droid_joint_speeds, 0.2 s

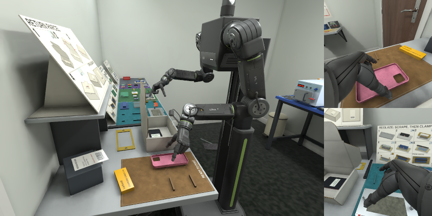R joints -27 29 6 127 53 -50 25, 368 -190 1009, 6 67 -74, 100 -9 0, 61, tips 13 -11 103, 13 89 104, 5 37 63, -8 34 56, -18 33 50. L joints -24 4 -8 112 -48 -70 125, 362 291 900, 57 6 -82, 8 -100 -2, 60, tips 13 10 103, 13 -88 104, 5 -36 62, -8 -34 55, -19 -34 49. Torso joints 908. Base. Camera 484 883 1326, -13 -93 -35, -99 13 2

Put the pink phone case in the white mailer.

[0.00, 0.00, 0.00, 0.00, 0.00, 0.00, 0.00, 0.24, 0.000, 0.000, 0.000, 0.000, 0.000, 0.000, 0.000, 0.000, 0.000, 0.000, 0.000, 0.000, 0.000, 0.000, 0.000, 0.06, -0.03, 0.02, -0.27, -0.07, 0.13, 0.17, 0.25, 0.000, 0.000, 0.000, 0.000, 0.000, 0.000, 0.000, 0.000, 0.000, 0.000, 0.000, 0.000, 0.000, 0.000, 0.000, 0.000, 0.000, 0.000, 0.00]
